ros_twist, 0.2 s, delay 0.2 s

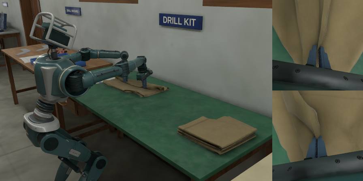R 649 -81 826, 13 0 -99, -94 -30 -13, 3. L 616 123 827, -1 -1 -100, -100 1 1, 8. Base. Camera -539 -1602 1519, 55 76 -35, 80 -60 -4

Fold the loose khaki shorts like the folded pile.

right_twist: {linear: {x: 0.004, y: 0.000, z: 0.012}, angular: {x: -0.01, y: -0.04, z: 0.00}}
right_gripper: {position: 0.004}
left_twist: {linear: {x: 0.005, y: 0.003, z: 0.011}, angular: {x: -0.02, y: -0.05, z: 0.00}}
left_gripper: {position: 0.004}
cmd_vel: {linear: {x: 0.000, y: 0.000}, angular: {z: 0.00}}
